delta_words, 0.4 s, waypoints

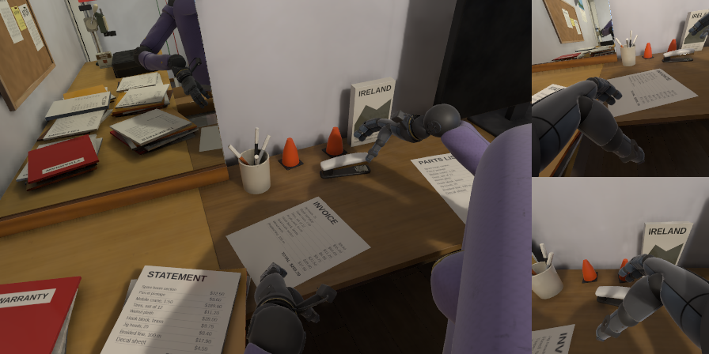R 215 530 786, -67 74 0, -2 -2 100, 83, tips 17 -11 104, 26 92 107, 7 92 107. L 8 579 387, 42 84 34, 57 4 -82, 83, tips 17 11 104, 26 -92 107, 7 -92 107. Camera 668, -5 61 79, 100 8 0

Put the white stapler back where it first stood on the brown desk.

R up 2 near 2 tipaway 0t500500500i500500500m500500500 L right 0t500500500i500500500m500499500
